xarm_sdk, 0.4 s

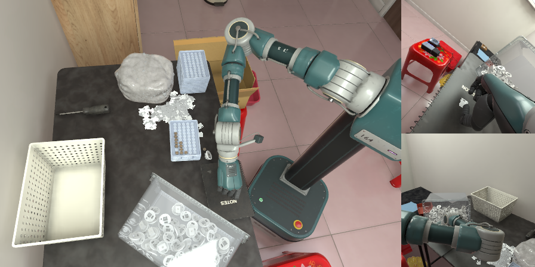R 371 -276 35, 4 3 -100, 70 71 4, 15, tips 18 26 106, 17 68 108, 6 44 74, -10 40 66, -21 39 60. Camera 731 -259 949, -45 -21 -87, -56 82 10
arm.set_servo_cartesian([370.8, -275.6, 35.2, 177.5, 0.3, 135.1])
arm.set_gripper_position(130)
arm.move_thumb(17.6, 25.9, 106.4)
arm.move_index(17.4, 67.6, 108.0)
arm.move_middle(6.1, 43.6, 74.2)
arm.move_ring(-9.8, 40.2, 66.1)
arm.move_little(-21.5, 39.1, 59.7)

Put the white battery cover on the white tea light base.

arm.set_servo_cartesian([370.2, -278.1, 16.6, 177.4, 0.1, 135.4])
arm.set_gripper_position(131)
arm.move_thumb(17.4, 25.9, 106.3)
arm.move_index(17.2, 67.3, 107.8)
arm.move_middle(6.1, 43.6, 74.6)
arm.move_ring(-9.8, 40.3, 66.1)
arm.move_little(-20.8, 39.1, 60.0)
